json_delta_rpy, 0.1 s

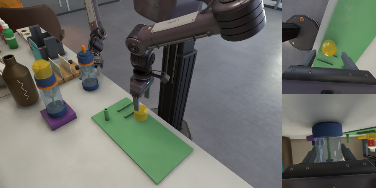R 406 -95 866, 58 74 -35, -78 62 0, 70. L 311 227 898, 0 -1 -100, 90 43 0, 77. Base. Camera 668 718 1454, -44 -62 -65, -82 58 1

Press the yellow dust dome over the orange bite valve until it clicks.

{"right": {"position": {"x": 0.2, "y": -0.5, "z": -0.2}, "grip": 0.55}, "left": {"position": {"x": 0.4, "y": 0.1, "z": 0.2}}}
